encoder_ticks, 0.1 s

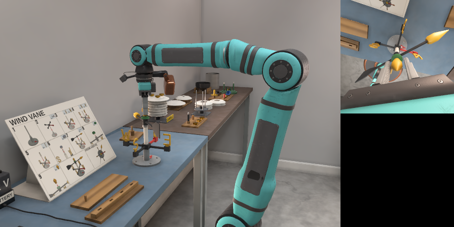R joints 4 -17 109 0 88 140, 479 -32 1023, 0 0 -100, 58 -81 0, 37. Camera -247 1070 1340, 47 -85 -24, -88 -48 -1
2097,1854,3289,2048,3050,3642,37

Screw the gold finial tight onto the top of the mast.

2096,1854,3289,2047,3050,3259,37
